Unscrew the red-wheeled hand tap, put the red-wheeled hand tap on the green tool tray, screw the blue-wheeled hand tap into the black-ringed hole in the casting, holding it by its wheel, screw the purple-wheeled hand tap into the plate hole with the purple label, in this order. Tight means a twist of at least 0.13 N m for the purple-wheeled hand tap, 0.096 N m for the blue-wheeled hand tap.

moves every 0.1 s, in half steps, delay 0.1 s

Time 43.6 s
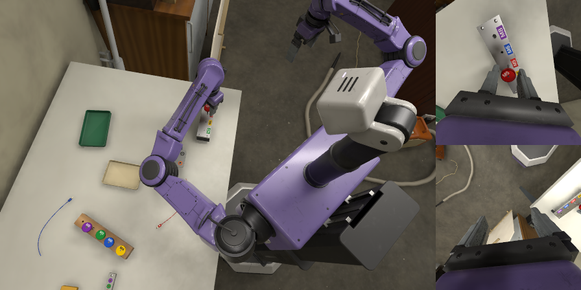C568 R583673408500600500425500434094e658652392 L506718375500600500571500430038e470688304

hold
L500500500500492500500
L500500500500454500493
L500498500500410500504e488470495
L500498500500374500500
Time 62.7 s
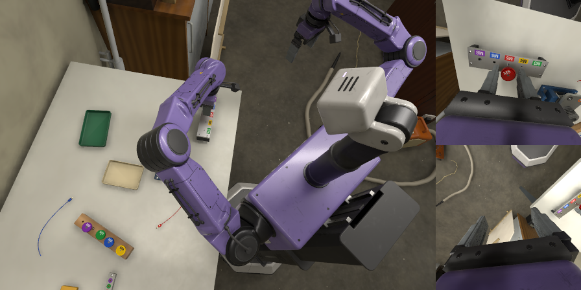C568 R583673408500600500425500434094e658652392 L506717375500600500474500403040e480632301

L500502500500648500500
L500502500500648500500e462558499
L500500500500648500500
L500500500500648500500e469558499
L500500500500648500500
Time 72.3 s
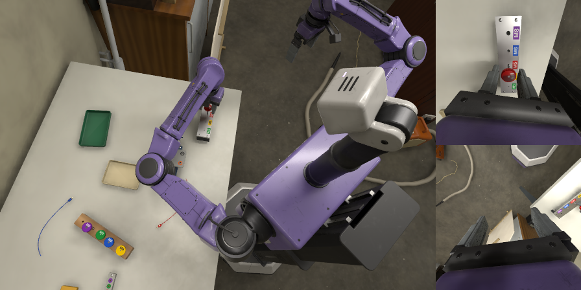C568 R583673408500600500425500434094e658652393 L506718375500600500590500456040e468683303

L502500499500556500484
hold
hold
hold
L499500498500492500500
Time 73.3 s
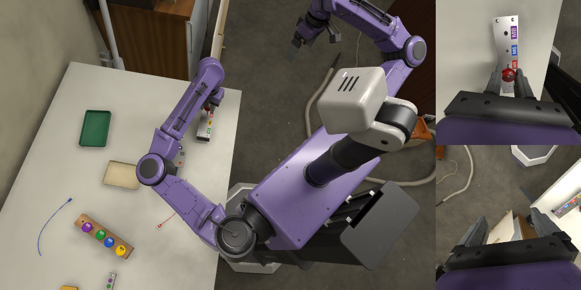C568 R583673408500600500425500434094e658652393 L506718375500600500595500469029e468684303

L499494498500352500500e487442494
L499494498500352500500e491444496
L499494498498352501500
L499494498500352500500e496446498
L500494500500352500500
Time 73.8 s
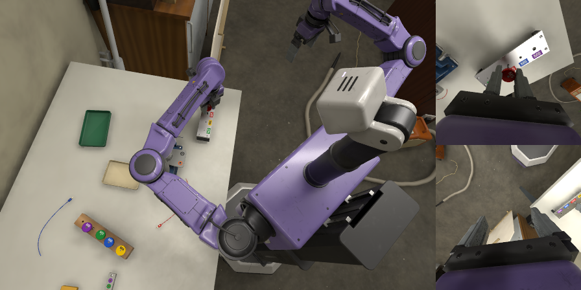C568 R583673408500600500425500434094e658652393 L506718375500600500575500567029e466673302

L500494500500352500500e501448497
L500494500500352500500
L500494500500352500500e506448499
L500494500498352501500
L500494500500350500500e511446498
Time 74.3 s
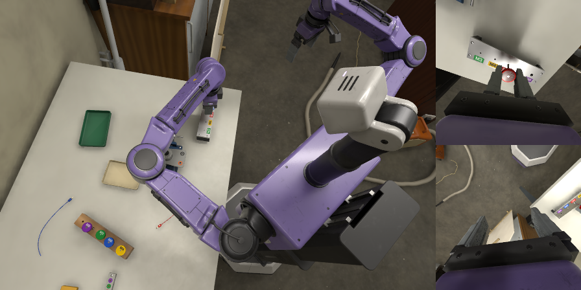C568 R583673408500600500425500434094e658652393 L506718375500600500480500598029e466662301

L500494500500350500500
L500494500500350500500e514446496
L500494500500352500500
L500494500500352500500e521446500
L500494500500352500500
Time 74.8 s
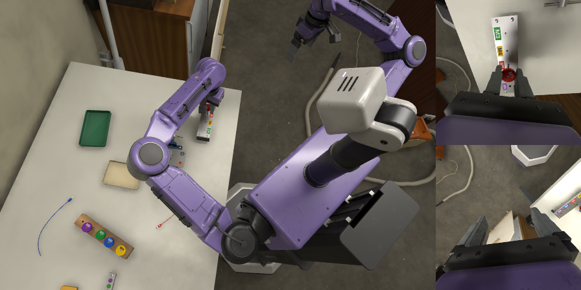C568 R583673408500600500425500434094e658652393 L506718375500600500405500532029e468651301

L500494500500352500500e525446499
L500494500500352500500
L500494500500352500500e532448500
L500496500500352500500
L500496500500352500500e539448500
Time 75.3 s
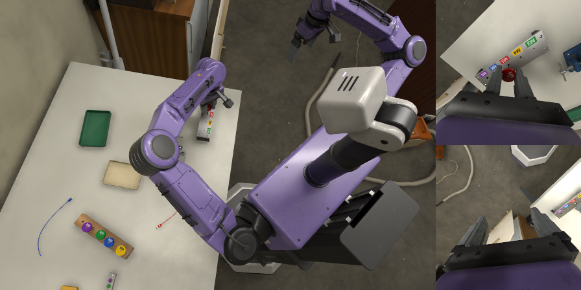C568 R583673408500600500425500434094e658652393 L506717375500600500425500434029e474640301

L499496498500352500500
L499496498500352500500e548450502
L499496498501358502500
L497496499499398503500e536468502
L497496499499442503500
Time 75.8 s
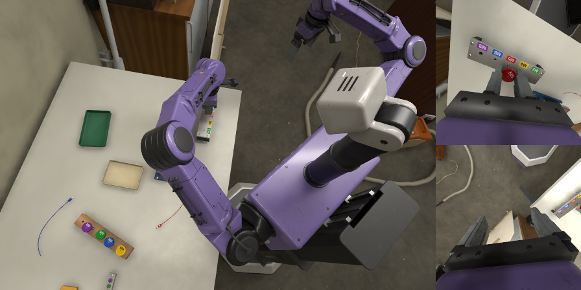C568 R583673408500600500425500434094e658652393 L506717375500600500517500402029e483630301

hold
hold
L499496498500500500500
hold
L499496498500502500511
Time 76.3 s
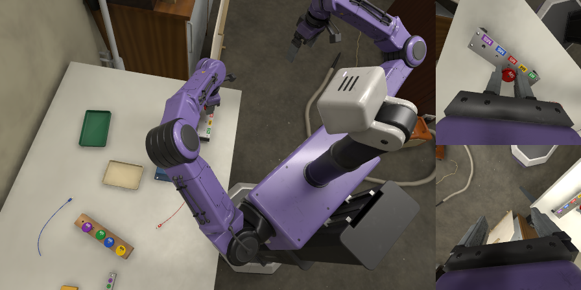C568 R583673408500600500425500434094e658652392 L506717375500600500533500406029e485628301

hold
hold
L500500500
L500500500500524500500
L500500500500568500500
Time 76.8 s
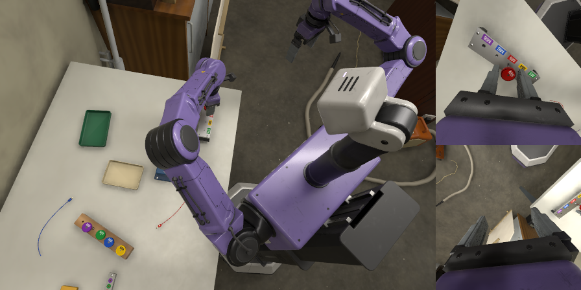C568 R583673408500600500425500434094e658652393 L506717375500600500532500405040e485628301

L500500500500612500500e460538498
L500502500500638500500
L500500500500646500500e450556497
L500500500500648500500
L500500500500648500500e458556499
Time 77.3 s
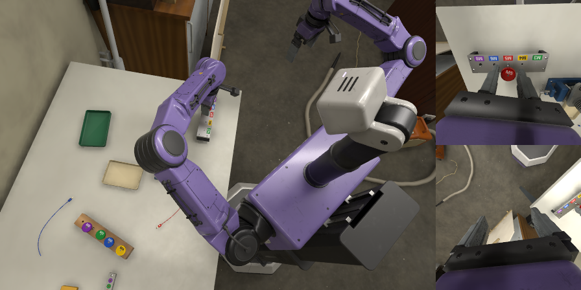C568 R583673408500600500425500434094e658652393 L506717375500600500455500411040e478634301

L500500500500648500500
L500502500500648500500e466558501
L500502500500648500500
L500502500500648500500e473558502
L500500500500648500500
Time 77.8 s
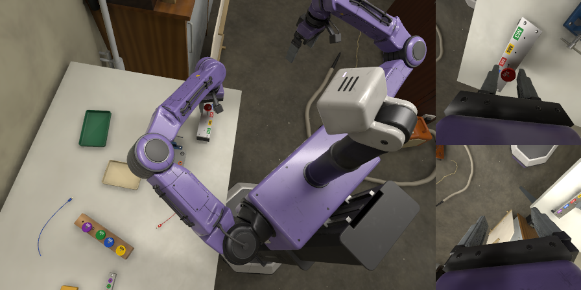C568 R583673408500600500425500434094e658652393 L506717375500600500400500494040e471645300

L500500500500648500500e480556502
L500500500501648502500e483558503
L500502500500648500500
L500502500500648500500e489558504
L497502499500648500500
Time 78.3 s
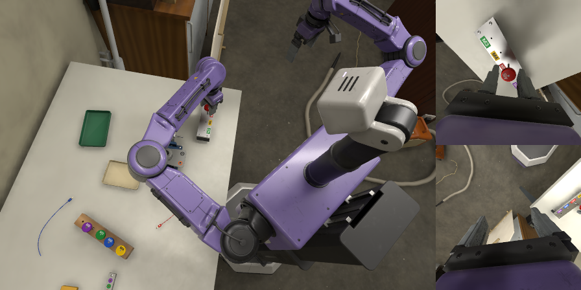C568 R583673408500600500425500434094e658652393 L506717375500600500445500584040e467656301

L499500498500648500500e494552501
L499500498501648502500
L502500499501648502500e498558504
L500500500500648500500
L500502500500648500500e504558507
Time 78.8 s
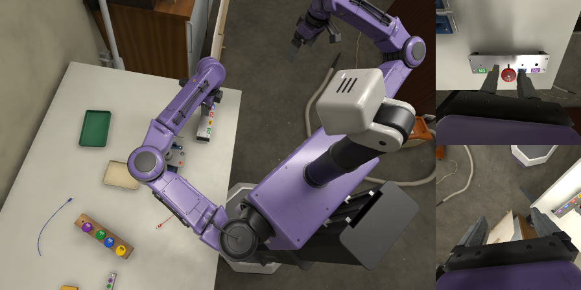C568 R583673408500600500425500434094e658652392 L506717375500600500545500590040e466667301

L500502500500648500500
L500502500500648500500e507554505
L500500500500648500500
L500502500500648500500e512558505
L500500500500648500500
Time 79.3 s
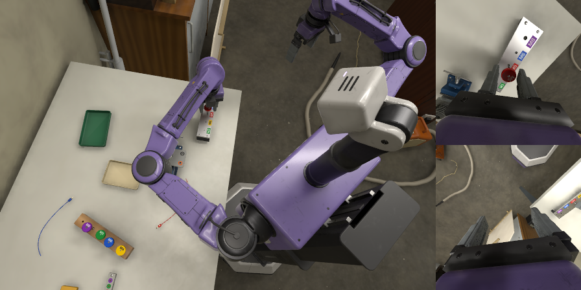C568 R583673408500600500425500434094e658652393 L506717375500600500600500507040e467678302

L500500500500648500500e517556506
L500500500500622500500
L500500500500578500500
L500500500500536500484
hold
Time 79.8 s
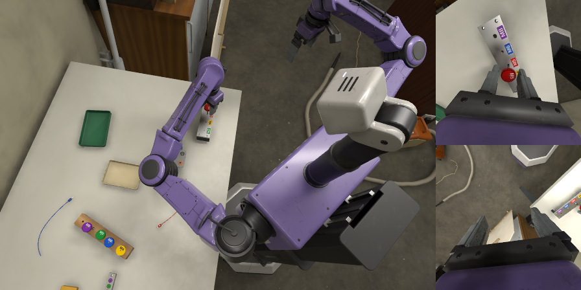C568 R583673408500600500425500434094e658652393 L506718375500600500571500430037e469687304

hold
hold
L500500500500474500493
L500498500500430500504e491476496
L500498500500388500500
L500496500500364500500e486452496
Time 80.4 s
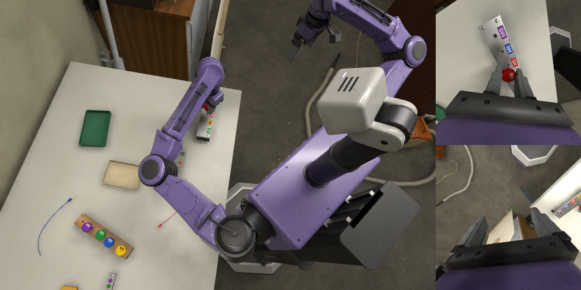C568 R583673408500600500425500434094e658652393 L506717375500600500578500437029e469686303

L500496500500354500500
L500494500500352500500e488446495
L500494500500352500500
L500494500500352500500e492444498
L500494500500352500500
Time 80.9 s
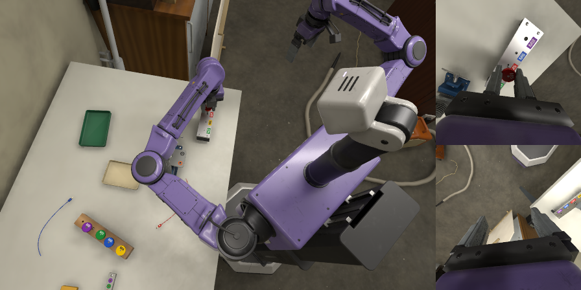C568 R583673408500600500425500434094e658652393 L506717375500600500595500531029e466676302

L500494500500352500500e498446497
L500494500500352500500
L500494500500352500500e502446496
L500494500500352500500e505444497
L500494500500352500500e506450499
